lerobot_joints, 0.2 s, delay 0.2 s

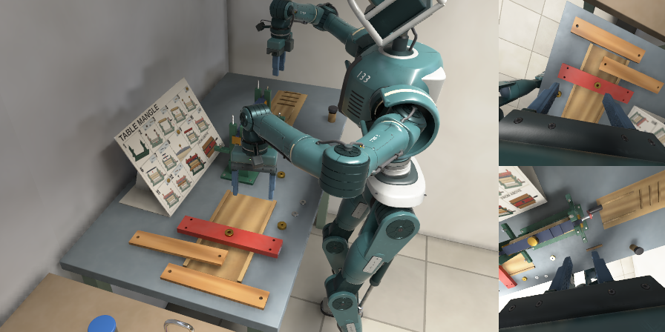R joints 93 68 -69 124 -75 108 82, 345 -276 302, 0 0 -100, -39 -92 0, 37. L joints 111 59 -110 118 -87 90 -38, 399 277 212, 1 16 -99, 99 -10 0, 82. Torso joints 481. Base. Camera 350 1136 952, 5 -79 -61, -100 -7 0
{"right_j1.pos": 93.2, "right_j2.pos": 67.9, "right_j3.pos": -69.4, "right_j4.pos": 124.5, "right_j5.pos": -75.4, "right_j6.pos": 108.4, "right_j7.pos": 82.1, "right_grip.pos": 34, "left_j1.pos": 110.6, "left_j2.pos": 58.7, "left_j3.pos": -110.2, "left_j4.pos": 118.3, "left_j5.pos": -87.4, "left_j6.pos": 90.1, "left_j7.pos": -38.3, "left_grip.pos": 75, "t1.pos": 480.7, "forward.pos": 0.0, "left.pos": 0.0, "turn_left.pos": 0.0}

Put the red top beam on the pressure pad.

{"right_j1.pos": 93.3, "right_j2.pos": 71.3, "right_j3.pos": -68.2, "right_j4.pos": 126.0, "right_j5.pos": -74.1, "right_j6.pos": 109.1, "right_j7.pos": 77.8, "right_grip.pos": 34, "left_j1.pos": 106.0, "left_j2.pos": 49.5, "left_j3.pos": -114.6, "left_j4.pos": 107.2, "left_j5.pos": -86.5, "left_j6.pos": 87.8, "left_j7.pos": -12.7, "left_grip.pos": 75, "t1.pos": 480.9, "forward.pos": 0.0, "left.pos": 0.0, "turn_left.pos": 0.0}
